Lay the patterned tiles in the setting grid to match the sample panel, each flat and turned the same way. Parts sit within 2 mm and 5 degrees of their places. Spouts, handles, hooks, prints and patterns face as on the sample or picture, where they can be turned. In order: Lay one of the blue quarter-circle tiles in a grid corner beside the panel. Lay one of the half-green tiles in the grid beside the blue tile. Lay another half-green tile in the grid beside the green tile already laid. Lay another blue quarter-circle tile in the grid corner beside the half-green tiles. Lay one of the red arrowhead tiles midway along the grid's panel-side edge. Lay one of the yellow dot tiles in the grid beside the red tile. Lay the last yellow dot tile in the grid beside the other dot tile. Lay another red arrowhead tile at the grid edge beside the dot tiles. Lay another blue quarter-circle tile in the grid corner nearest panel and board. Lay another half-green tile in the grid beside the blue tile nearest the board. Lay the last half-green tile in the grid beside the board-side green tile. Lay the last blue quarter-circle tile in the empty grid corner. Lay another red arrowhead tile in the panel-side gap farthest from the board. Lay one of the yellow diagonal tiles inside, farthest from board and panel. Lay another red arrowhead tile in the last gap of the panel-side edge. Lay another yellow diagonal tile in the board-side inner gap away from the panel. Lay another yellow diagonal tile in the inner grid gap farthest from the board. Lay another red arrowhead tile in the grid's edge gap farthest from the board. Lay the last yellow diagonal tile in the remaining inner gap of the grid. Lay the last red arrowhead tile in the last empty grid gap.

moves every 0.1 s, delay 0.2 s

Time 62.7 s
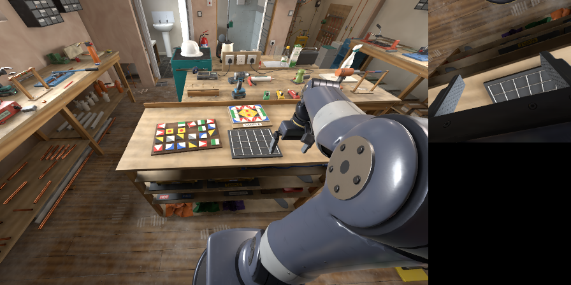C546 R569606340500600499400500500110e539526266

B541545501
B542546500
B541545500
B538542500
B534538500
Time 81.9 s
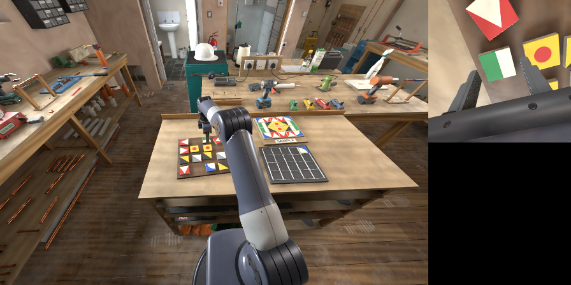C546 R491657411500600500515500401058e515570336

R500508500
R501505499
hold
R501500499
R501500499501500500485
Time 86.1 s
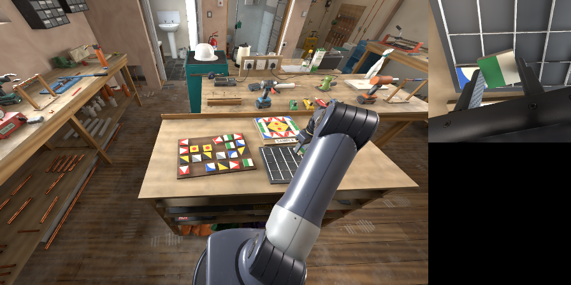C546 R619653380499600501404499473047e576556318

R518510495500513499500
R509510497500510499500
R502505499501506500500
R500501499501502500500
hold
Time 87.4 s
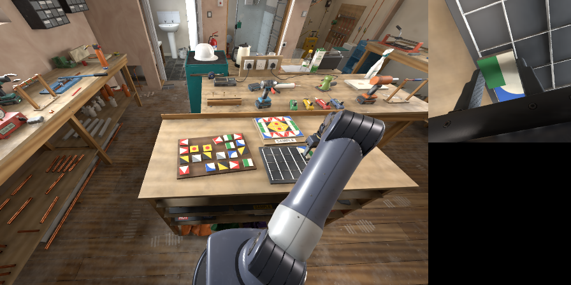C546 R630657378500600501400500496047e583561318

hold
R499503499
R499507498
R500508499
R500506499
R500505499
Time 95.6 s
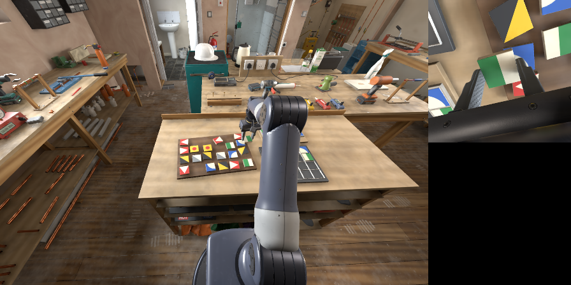C546 R553653402499600500401499484047e545555328

R550498476500502500500
R550498475500502499500
R550498475500502499500
R550499475500502500500
R549499476499502500500
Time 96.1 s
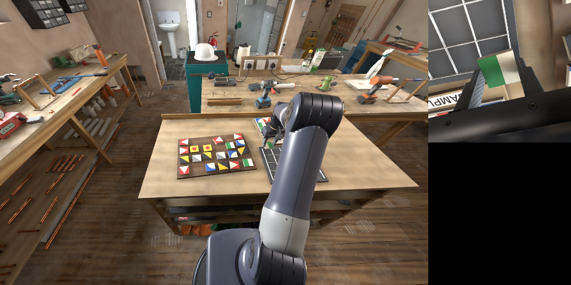C546 R583652388500600500401500488047e560550319

R549498476499502499500
R550498476500502499500
R549499476500502500500
R547500476500502500500
R543500478500502499500
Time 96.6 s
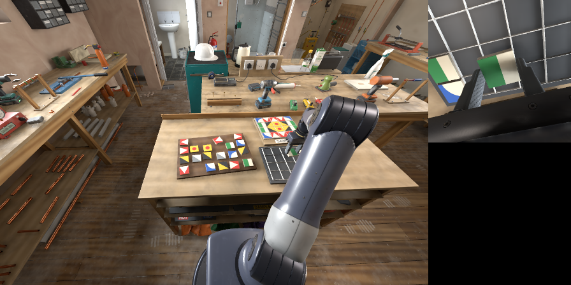C546 R607652376500600500400500492047e570550315

R537503481500502499500
R529507485
R518510491500501500500
R508511496500502500500
R502506498
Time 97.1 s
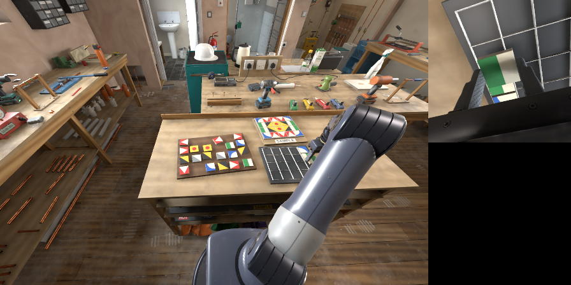C546 R629654366500600500400500495047e581553311

R500502499
hold
hold
hold
hold
hold
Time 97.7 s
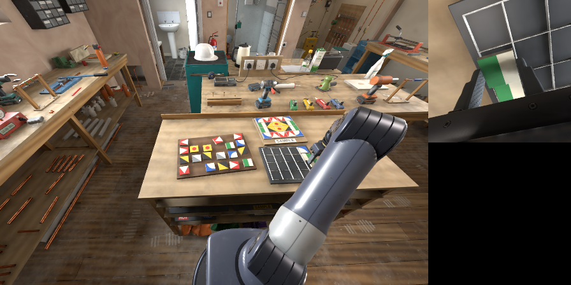C546 R631657365500600500400500497047e583555311

R499499499
hold
R499499500
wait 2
R499502499
R499506499501500500500
R499507499
R500507499
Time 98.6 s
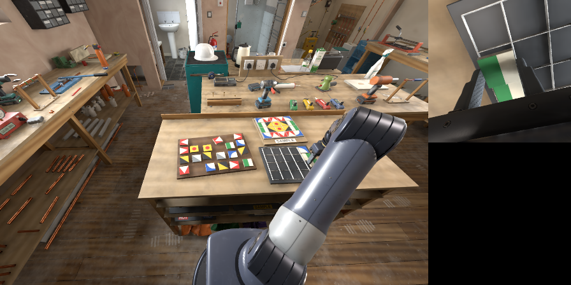C546 R631658365500600500400500497047e583555312

R500506500
R500504500
R499502499
R499501499
hold
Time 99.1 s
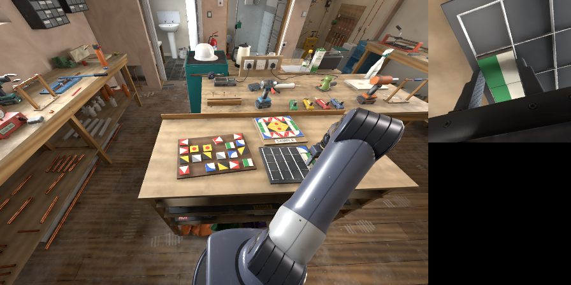C546 R631662365500600501400500497047e584556312

hold
hold
R500500499500500500511
hold
hold
hold
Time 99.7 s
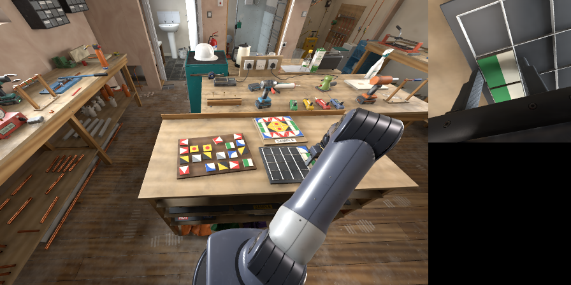C546 R631662365500600501400500497058e584556313

R499499500
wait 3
R498493499
R495486499
R487483499500504500500
R477483499500508500500
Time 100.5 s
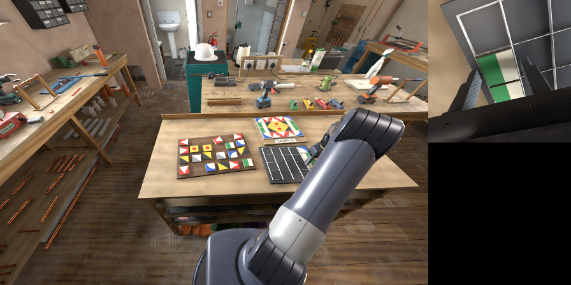C546 R630659365500600501400500497058e583555312

R466488499500510500500
R458494498500513500500
R452498498500514500500
R450498498500514500500
R449498498500514501500
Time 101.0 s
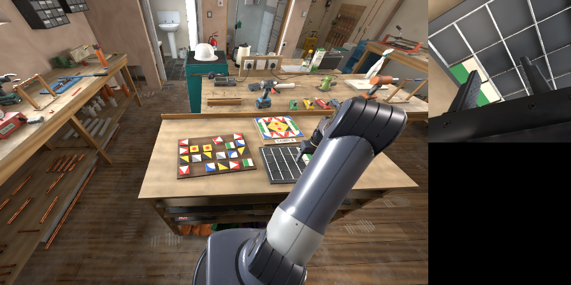C546 R611654364500600500402500517058e571546309

R449498498500514501500
R449498499500514501500
R449498499500514501500
R449498498500514501500
R449498498500514501500
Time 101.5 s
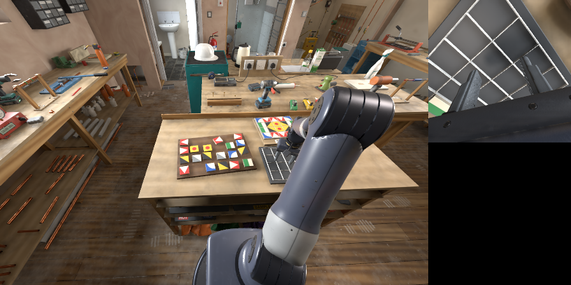C546 R586654364500600500409500541058e560540306

R449498498501514500500
R449498498500514500500
R449498498500514501500
R449499498500514501500
R449498498500514501500
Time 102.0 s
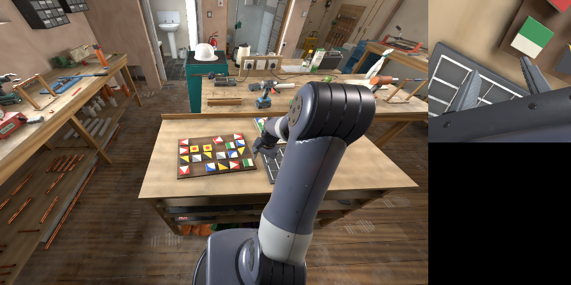C546 R558653363501600500423501563058e547536303

R449498498500514501500
R449498498500514501500
R448499498500514501500
R450499498500514501500
R450499498500514501500
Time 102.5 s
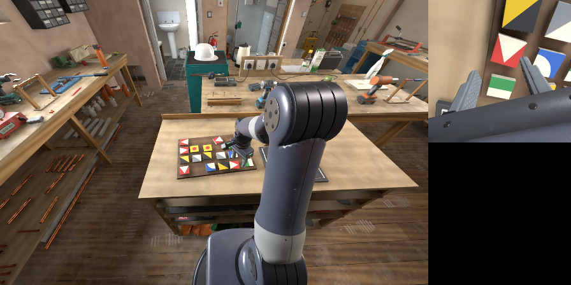C546 R529652362501600500442500582058e536535302

R452499499500514501500
R456501499500514501500
R462505498500514501500
R471509498500514501500
R483511499500512501500
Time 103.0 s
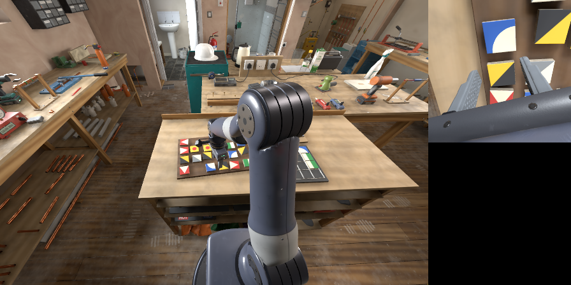C546 R504653362501600500466500594058e525537303

R493511499500509501500
R498506500
hold
hold
hold
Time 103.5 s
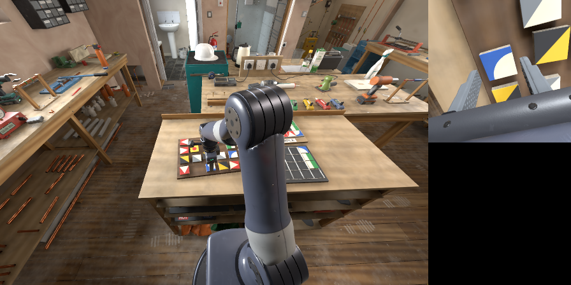C546 R497657362500600500481500598058e520540306

hold
R501500499
R502500499
R503500499
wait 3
R501505499
R501511499
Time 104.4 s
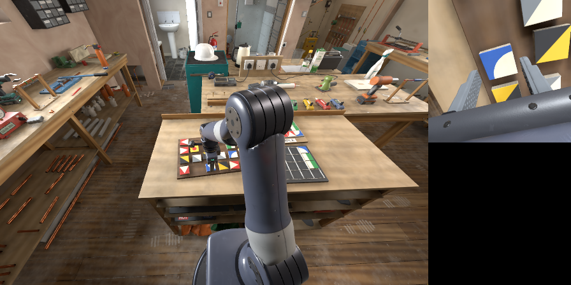C546 R497658362500600500481500598058e520540306

R501512499500501500500
R501508500
R501504500
R501502500
R501501499
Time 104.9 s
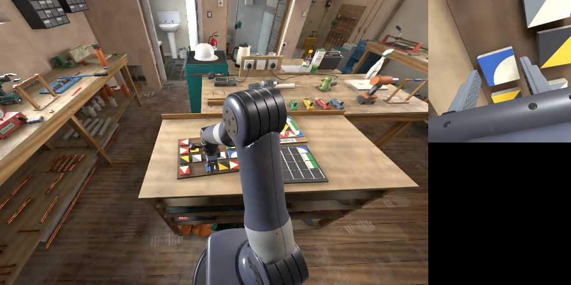C546 R497662361500600500482500598058e519541309

hold
hold
R500499500500500500485
hold
hold
hold
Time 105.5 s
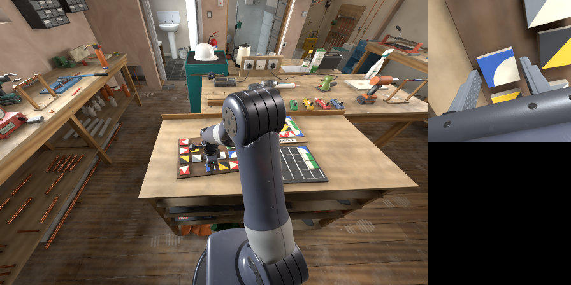C546 R497663362500600500482500598058e519542310

hold
R501499499500500500494
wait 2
R502493499
R504486499500499500500
R511480499500496500500
R520479498500493500500
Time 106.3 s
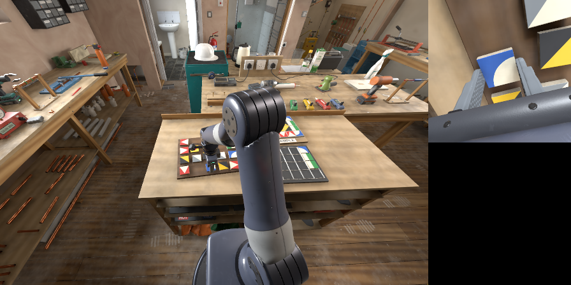C546 R498661361500600500482500598047e520540308

R531484497500490500500
R542491497500487500500
R548496497500486500500
R552499496500486500500
R553499496500486499500
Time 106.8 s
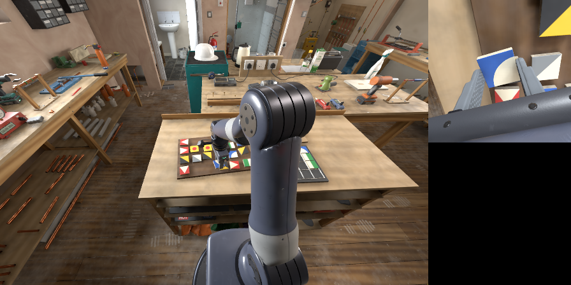C546 R510653361500600500467500594047e527536303

R554499496500486499500
R553499496501486499500
R553499496501486499500
R552499496500486499500
R552499496499485499500
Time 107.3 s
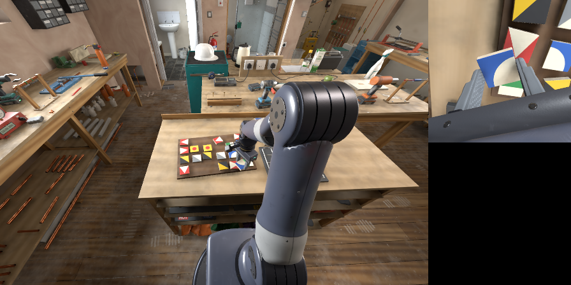C546 R541653358499600500441499581047e541534300

R552499496500485499500
R552498496500486499500
R552498496500486499500
R553499496500486499500
R553499496500486499500
